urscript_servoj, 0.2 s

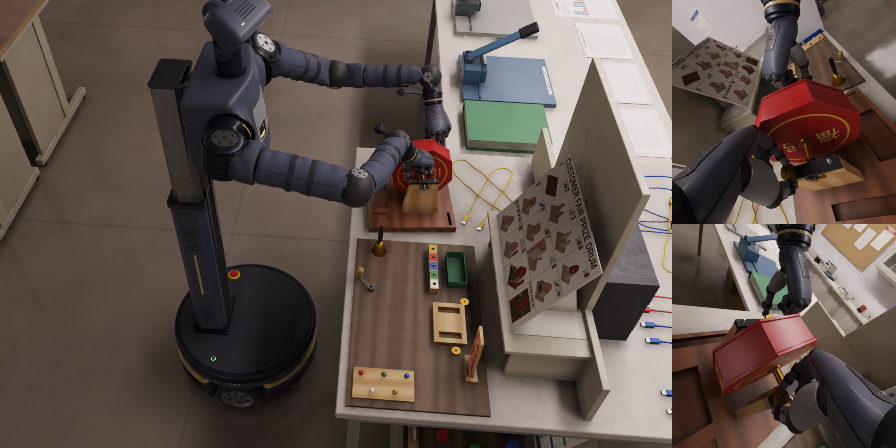R joints 82 9 -102 82 57 -47 48, 568 101 175, 0 0 -100, 77 64 0, 9, tips 14 29 124, 15 62 125, 7 43 66, -10 40 58, -21 40 53. L joints 49 35 -33 67 79 -81 -58, 617 254 176, 0 0 -100, -34 94 0, 9, tips 16 -30 124, 16 -62 126, 6 -44 65, -9 -41 58, -21 -40 53. Torso joints 757. Base. Camera 425 -1412 1535, -4 69 -73, 100 8 2
servoj([1.4374, 0.1653, -1.7851, 1.4326, 0.9875, -0.8256, 0.8389]) # right
rq_move(232) # right
set_thumb([0.014, 0.029, 0.124]) # right
set_index([0.015, 0.062, 0.125]) # right
set_middle([0.007, 0.043, 0.066]) # right
set_ring([-0.010, 0.040, 0.058]) # right
set_little([-0.021, 0.040, 0.053]) # right
servoj([0.8530, 0.6023, -0.5731, 1.1700, 1.3753, -1.4115, -1.0176]) # left
rq_move(232) # left
set_thumb([0.016, -0.030, 0.124]) # left
set_index([0.016, -0.062, 0.126]) # left
set_middle([0.006, -0.044, 0.065]) # left
set_ring([-0.009, -0.041, 0.058]) # left
set_little([-0.021, -0.040, 0.053]) # left
set_torso([0.757])
set_base([0.000, 0.000, 0.0000])

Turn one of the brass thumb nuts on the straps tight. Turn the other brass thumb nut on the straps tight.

servoj([1.4384, 0.1656, -1.7847, 1.4328, 0.9893, -0.8272, 0.8379]) # right
rq_move(255) # right
set_thumb([0.017, 0.039, 0.121]) # right
set_index([0.017, 0.053, 0.122]) # right
set_middle([0.007, 0.043, 0.064]) # right
set_ring([-0.010, 0.041, 0.057]) # right
set_little([-0.021, 0.040, 0.052]) # right
servoj([0.8526, 0.6027, -0.5735, 1.1745, 1.3728, -1.4108, -1.0120]) # left
rq_move(255) # left
set_thumb([0.015, -0.040, 0.122]) # left
set_index([0.017, -0.051, 0.123]) # left
set_middle([0.006, -0.044, 0.063]) # left
set_ring([-0.010, -0.041, 0.057]) # left
set_little([-0.021, -0.041, 0.051]) # left
set_base([0.000, 0.000, 0.0001])
